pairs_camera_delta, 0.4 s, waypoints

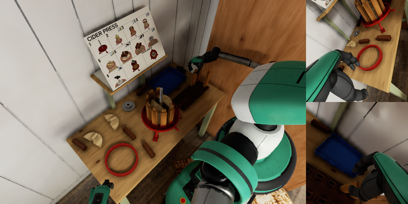R 284 -216 1314, 3 60 80, -72 -55 43, 31, tips 15 23 124, 24 70 125, 7 70 125, -10 40 66, -21 39 59. L -193 412 828, 1 50 86, -3 86 -50, 58, tips 15 -10 124, 24 -83 125, 6 -83 125, -10 -40 66, -21 -39 60. Base. Camera 1168, -1 -60 -80

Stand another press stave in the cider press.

R: position x=+30 y=-39 z=+39 rotation rx=+0.5 ry=+0.3 rz=+0.4 grip=-1 thumb thumb_x=+1 thumb_y=+0 thumb_z=+0 index index_x=+0 index_y=+0 index_z=+0 middle middle_x=+0 middle_y=+0 middle_z=+0 ring ring_x=+0 ring_y=+0 ring_z=-1 little little_x=-1 little_y=+0 little_z=+0 | L: position x=+0 y=+0 z=+0 rotation rx=-0.2 ry=+0.4 rz=+0.2 grip=+1 thumb thumb_x=+0 thumb_y=+0 thumb_z=+0 index index_x=+0 index_y=+0 index_z=+0 middle middle_x=+0 middle_y=+0 middle_z=+0 ring ring_x=+0 ring_y=+0 ring_z=+0 little little_x=+0 little_y=+0 little_z=+0 | base forward=+0 left=+0 turn_left=+0.1
